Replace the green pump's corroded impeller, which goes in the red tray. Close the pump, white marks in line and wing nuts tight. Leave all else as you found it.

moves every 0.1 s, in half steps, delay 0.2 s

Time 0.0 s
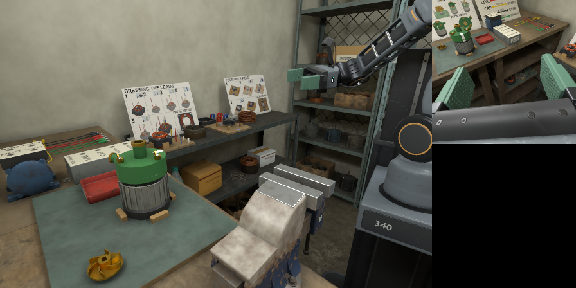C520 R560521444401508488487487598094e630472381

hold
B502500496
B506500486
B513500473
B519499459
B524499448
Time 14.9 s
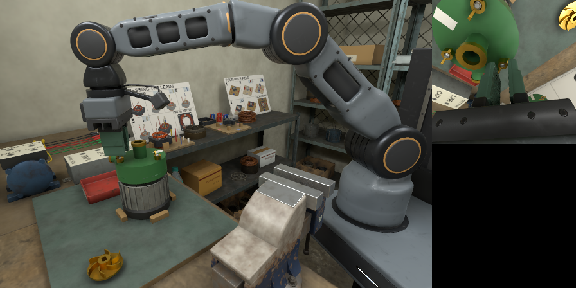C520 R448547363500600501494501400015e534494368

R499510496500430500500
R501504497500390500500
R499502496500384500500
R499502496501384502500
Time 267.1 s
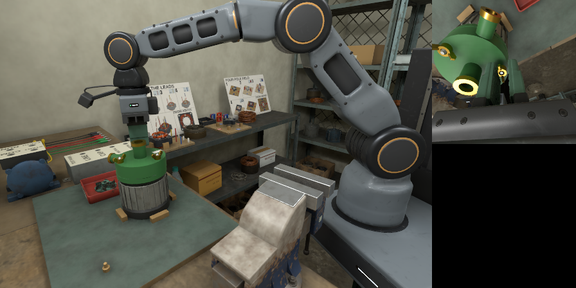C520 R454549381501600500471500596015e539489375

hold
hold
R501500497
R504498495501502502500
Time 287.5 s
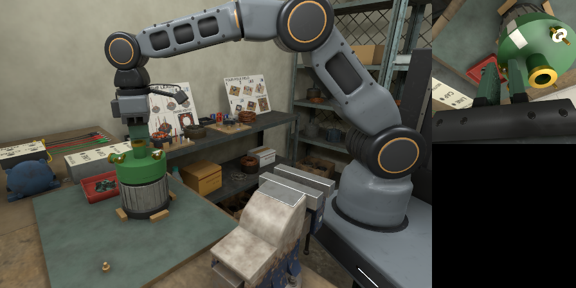C520 R455549381501600500511500401015e539489375

R500502500500616500500
R499502498500616500500
R499502498500616500500
R501502497499616498500
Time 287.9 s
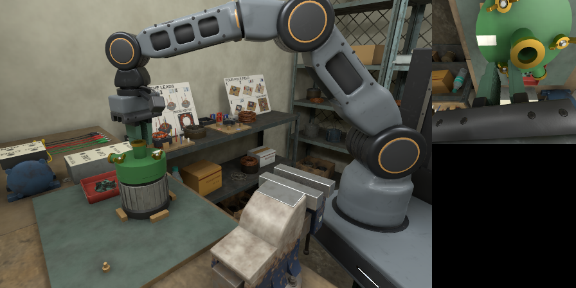C520 R455549381500600500430500429015e539489375

R501500497500616500500
R499500496500616500500
R498500497500616500500
R499502498500616500500
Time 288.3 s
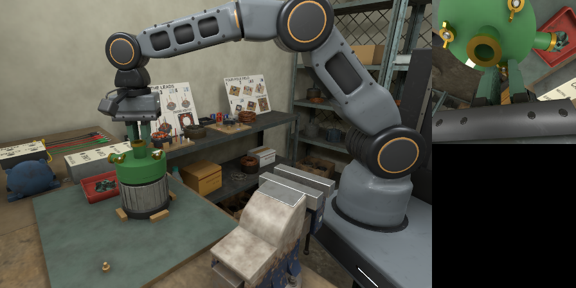C520 R455549381500600500402500521015e539489375

R499502498500616500500
R497502499500608500500
R497502499500566500500
R497504499500522500500
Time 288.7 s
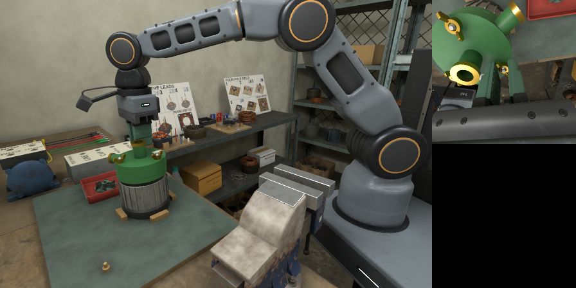C520 R455549381500600500445500583015e539489375

R497504499500504500500
hold
R497500499502492499500
R497494499502450499500
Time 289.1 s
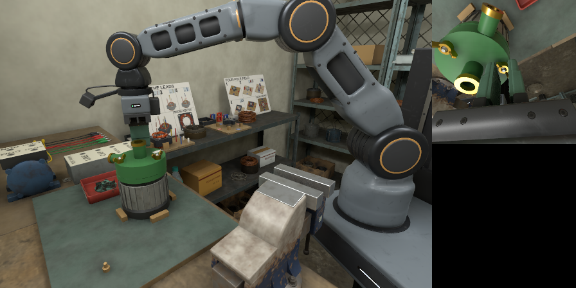C520 R455549381500600500472500596015e539489375

R496488498500406500500
R496492498500388500500
R498498497500384500500
R499500496500384500500
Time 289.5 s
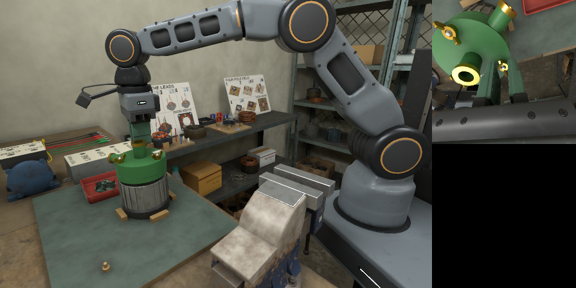C520 R455548381500600501439500579015e539489375

R501500494500384500500
R502500496501384502500
R503500493501384502500
R499500496500384500500
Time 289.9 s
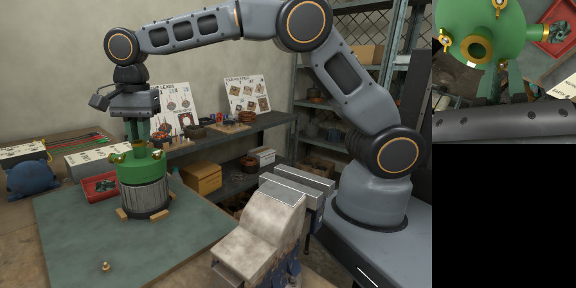C520 R454547381500600500400500504015e539489375

R499502498502384499500
R498502501502384499500
R499502498500384500500
R499502496500384500500
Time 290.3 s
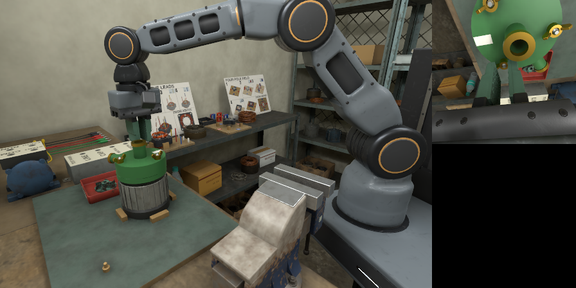C520 R455547381500600500434500425015e539489375

R501502494500384500500
R501506497500386500500
R499512498501400502485
R499512498500478500500
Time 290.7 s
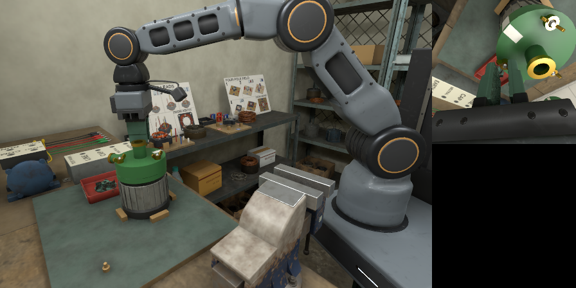C520 R455547381501600500517500401015e539489375

R501508497500564500500
R501506497500604500500
R501502497500612500500
R500502500500610500500
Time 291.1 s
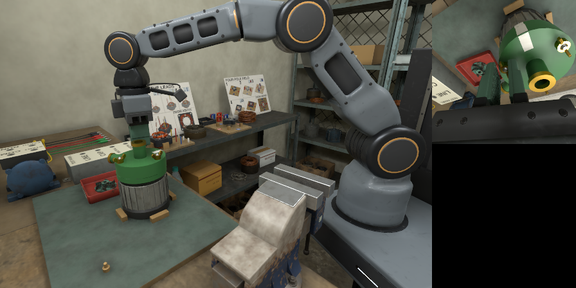C520 R455549381501600500534500406015e539489375

R500504500500610500500
R499504498499610498500
R499504498499612498500
R501502497499610498500
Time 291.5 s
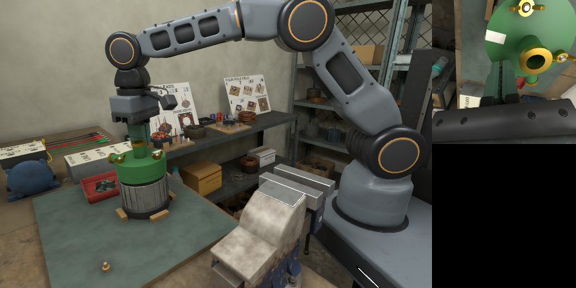C520 R455549381500600500452500412002e539489375

R501502497499606498500
R501502497499590498500
R501502497500572500500
R499502498500564500500
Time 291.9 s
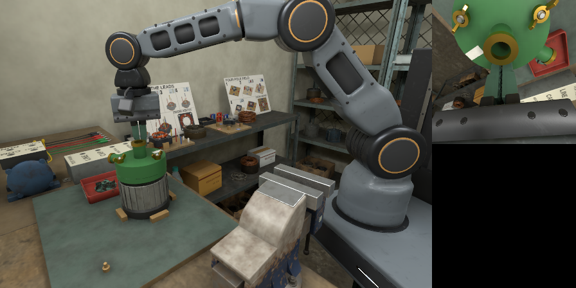C520 R455549381500600500403500476002e539489375

R499502498500564500500
R499502498500564500500
R499502498500560500500
R499502498500540500500
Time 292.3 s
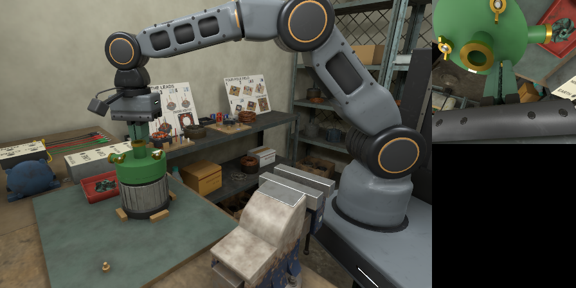C520 R455549381500600501403500526002e539489375

hold
hold
R499502498500504500513
hold
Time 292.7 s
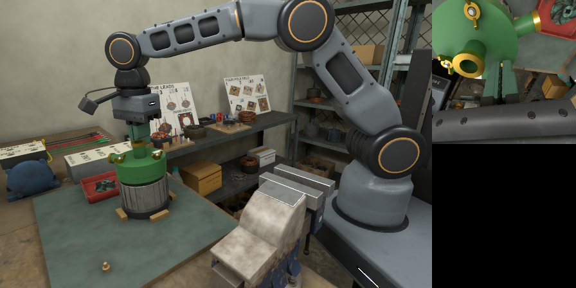C520 R455549381500600501413500550002e539489375

hold
hold
R499502496
hold
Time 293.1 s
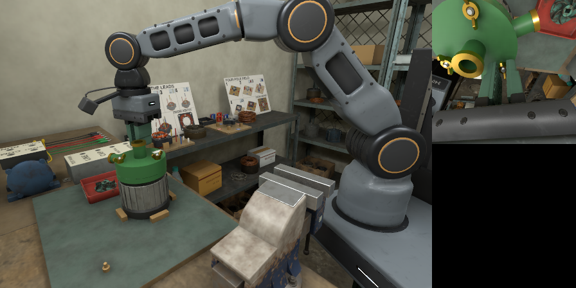C520 R455549381500600501414500551015e539489375

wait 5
R502500496
hold
hold
R503484498499500503500
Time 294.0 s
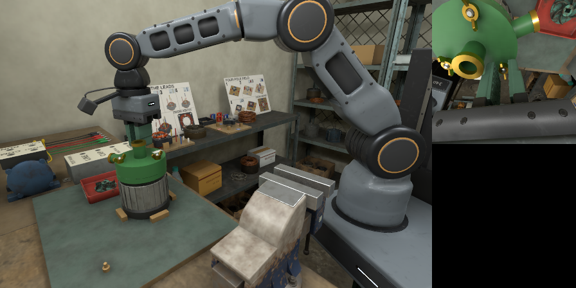C520 R455549381500600501414500552015e539489375

R506464498501500509540
R518446505504500536540
R532438515507500560540
R557430524505500559540
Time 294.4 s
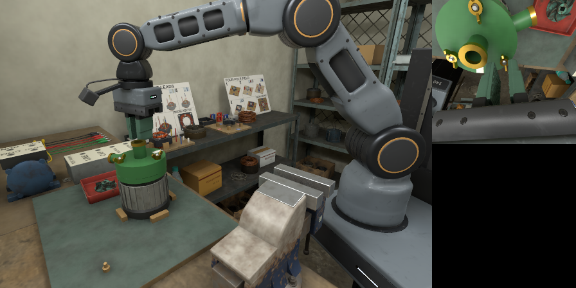C520 R456544381494600501415494552015e542487375

R575432527504500543540
R579442529506502523540
R573454531506502508540
R554470527504500502540
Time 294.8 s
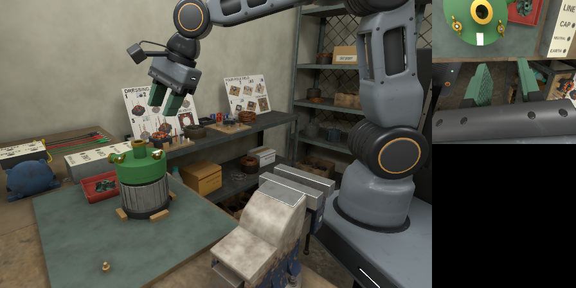C520 R470529386456590505424460550042e571473374

R539482515502500499539
R521492506
R504498502
hold
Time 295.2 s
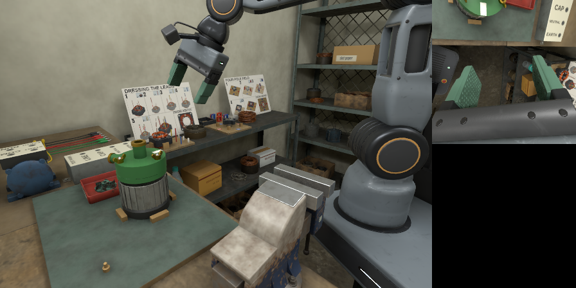C520 R482522391454588507425457550083e587471372

hold
R498502497
hold
R496502498
R494502499
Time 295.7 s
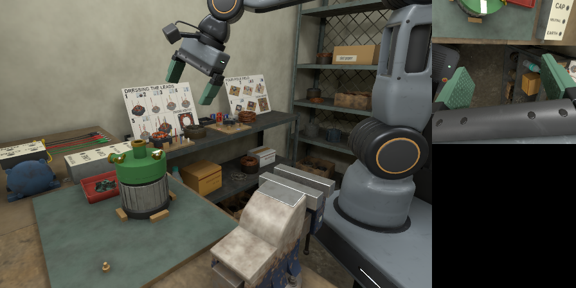C520 R482522391454589507425457550094e587471372

hold
hold
hold
hold
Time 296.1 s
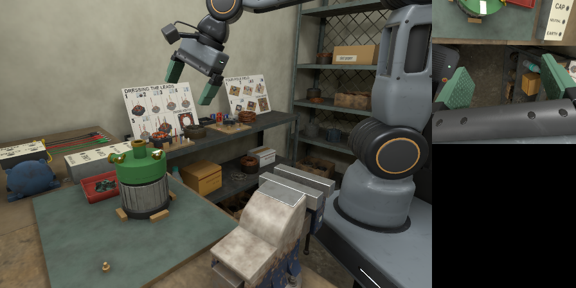C520 R481522391455589507425457550094e587471372

hold
hold
hold
hold
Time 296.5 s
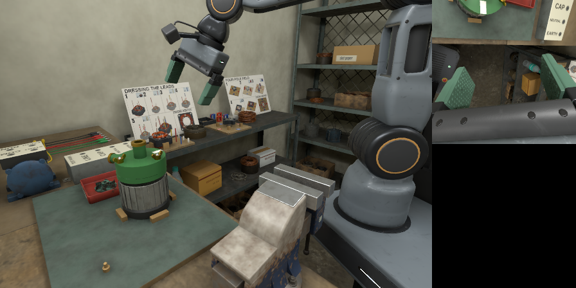C520 R481522391454589507425457550094e587471372

hold
hold
hold
hold
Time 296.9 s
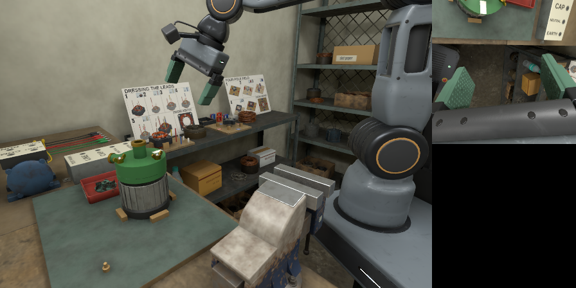C520 R481522391454589507425457550094e587471372

done
